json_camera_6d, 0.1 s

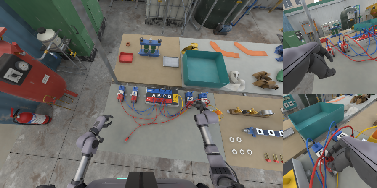R 453 78 848, -49 -17 85, 84 -34 42, 1, tips 8 33 124, 21 53 124, 5 45 63, -12 43 56, -28 40 51. L -239 205 756, 40 10 91, -6 99 -9, 12, tips 15 -27 125, 22 -65 125, 5 -44 74, -11 -40 66, -27 -38 60. Base. Head 0 69. Camera 894, 0 -36 -93
{"right": {"position": [0.453, 0.078, 0.848], "rotation": [-0.215, -0.925, -0.313, 0.842, -0.338, 0.420], "gripper": 0.001, "thumb": [0.008, 0.033, 0.124], "index": [0.021, 0.053, 0.124], "middle": [0.005, 0.045, 0.063], "ring": [-0.012, 0.043, 0.056], "little": [-0.028, 0.040, 0.051]}, "left": {"position": [-0.239, 0.205, 0.756], "rotation": [0.914, 0.019, -0.405, -0.059, 0.995, -0.085], "gripper": 0.012, "thumb": [0.015, -0.027, 0.125], "index": [0.022, -0.065, 0.125], "middle": [0.005, -0.044, 0.074], "ring": [-0.011, -0.040, 0.066], "little": [-0.027, -0.038, 0.060]}, "base": [0.000, 0.000, 0.000], "head": [-0.001, 1.201]}

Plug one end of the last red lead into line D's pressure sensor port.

{"right": {"position": [0.449, 0.090, 0.862], "rotation": [-0.212, -0.931, -0.296, 0.844, -0.327, 0.425], "gripper": 0.000, "thumb": [0.019, 0.067, 0.109], "index": [0.019, 0.027, 0.108], "middle": [0.005, 0.044, 0.063], "ring": [-0.012, 0.043, 0.056], "little": [-0.027, 0.040, 0.051]}, "left": {"position": [-0.242, 0.206, 0.755], "rotation": [0.915, 0.019, -0.403, -0.059, 0.994, -0.087], "gripper": 0.012, "thumb": [0.015, -0.027, 0.125], "index": [0.022, -0.065, 0.125], "middle": [0.005, -0.044, 0.074], "ring": [-0.011, -0.040, 0.066], "little": [-0.027, -0.038, 0.059]}, "base": [0.000, 0.000, 0.000], "head": [-0.001, 1.201]}
